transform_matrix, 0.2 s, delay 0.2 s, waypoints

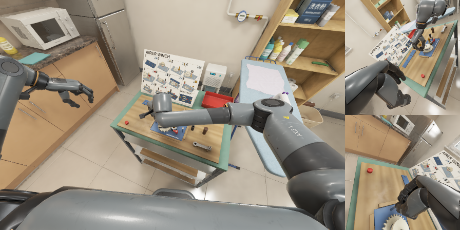R 512 140 96, -1 2 -100, 86 51 0, 9, tips 17 33 123, 24 57 125, 6 59 124, -13 42 57. L 459 441 233, 0 0 -100, -71 71 0, 38, tips 17 -19 124, 26 -74 125, 6 -74 124, -13 -40 67. Camera 125 6 614, 61 5 -79, 8 -100 0
right matrix: -0.505 0.863 -0.009 0.512 0.863 0.505 0.019 0.140 0.021 0.002 -1.000 0.096; gripper: 0.009; thumb: 0.017 0.033 0.123; index: 0.024 0.057 0.125; middle: 0.006 0.059 0.124; ring: -0.013 0.042 0.057
left matrix: -0.708 -0.706 0.004 0.459 -0.706 0.708 0.005 0.441 -0.006 0.000 -1.000 0.233; gripper: 0.038; thumb: 0.017 -0.019 0.124; index: 0.026 -0.074 0.125; middle: 0.006 -0.074 0.124; ring: -0.013 -0.040 0.067

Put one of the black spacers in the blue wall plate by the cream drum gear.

right matrix: -0.505 0.863 -0.010 0.512 0.863 0.505 0.018 0.141 0.021 0.000 -1.000 0.068; gripper: 0.000; thumb: 0.018 0.041 0.121; index: 0.024 0.052 0.123; middle: 0.006 0.055 0.122; ring: -0.013 0.041 0.058
left thumb: 0.017 -0.020 0.124; middle: 0.006 -0.074 0.125
